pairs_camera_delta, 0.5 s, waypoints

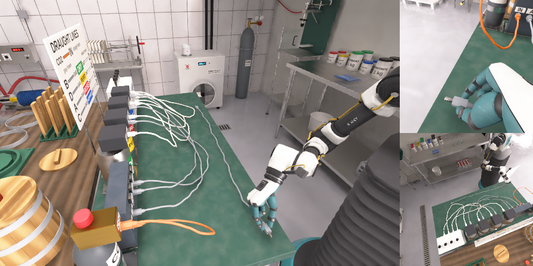R 203 287 627, 15 99 4, -96 15 -21, 4, tips 15 33 124, 16 59 125, 6 44 64, -10 41 57, -21 41 52. Base. Camera 1444, -1 -83 -56

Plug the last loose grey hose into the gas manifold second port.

position x=-39 y=-49 z=-11 rotation rx=+0.3 ry=+14.3 rz=+10.0 grip=-4 thumb thumb_x=+4 thumb_y=+32 thumb_z=-15 index index_x=+7 index_y=-32 index_z=-17 middle middle_x=+0 middle_y=+1 middle_z=-2 ring ring_x=+0 ring_y=+1 ring_z=-1 little little_x=+0 little_y=+1 little_z=-1 | base forward=+0 left=+0 turn_left=+0.0
